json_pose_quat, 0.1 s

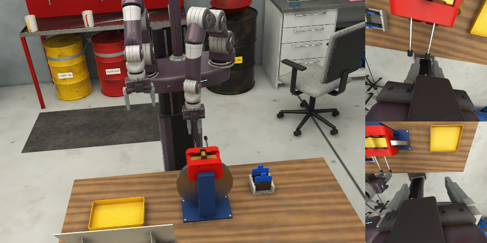R 330 -249 506, 0 0 -100, 0 -100 0, 94. L 322 -26 322, 1 -1 -100, -17 -99 1, 32. Base. Camera 1743 -353 1311, -83 16 -54, 23 97 -6
{"right": {"position": [0.330, -0.249, 0.506], "rotation": [0.001, -1.000, 0.000, 0.001], "gripper": 0.094}, "left": {"position": [0.322, -0.026, 0.322], "rotation": [0.003, 0.996, -0.085, 0.004], "gripper": 0.032}, "base": [0.000, 0.000, 0.000]}

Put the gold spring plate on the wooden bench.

{"right": {"position": [0.331, -0.249, 0.506]}, "left": {"position": [0.359, -0.024, 0.331], "rotation": [0.002, 0.996, -0.085, 0.003]}}
